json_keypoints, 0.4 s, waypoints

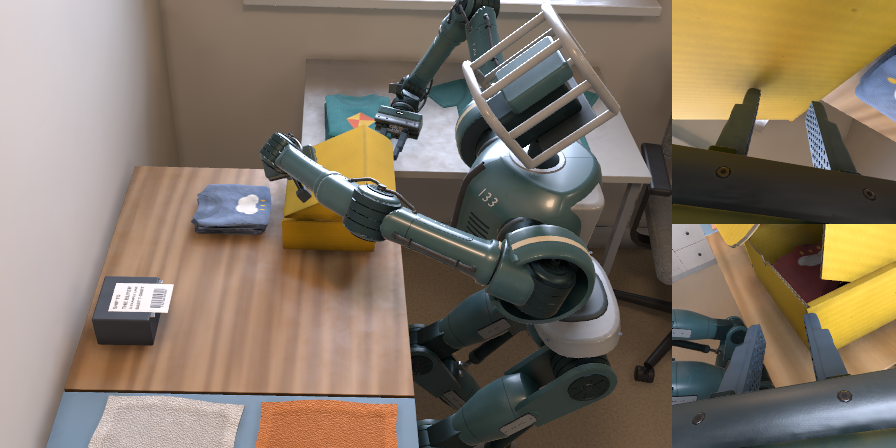R 263 -397 86, 34 88 -31, 93 -36 0, 35. L 469 -258 127, -19 -65 -74, 95 6 -29, 41. Base. Camera 432 1168 1220, -3 -75 -66, -100 1 3
{"right": {"points": [221.5, -503.6, 123.4, 237.0, -387.4, 85.8, 288.5, -407.5, 85.7]}, "left": {"points": [491.6, -180.5, 215.6, 498.4, -256.7, 118.2, 440.1, -260.3, 136.2]}, "base": [0.0, 0.0, 0.000]}

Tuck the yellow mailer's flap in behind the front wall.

{"right": {"points": [198.7, -502.4, 174.4, 185.2, -379.4, 129.3, 287.5, -416.3, 129.1]}, "left": {"points": [496.9, -167.4, 204.8, 520.9, -246.5, 108.7, 444.5, -258.8, 134.5]}, "base": [0.1, 0.1, 0.000]}
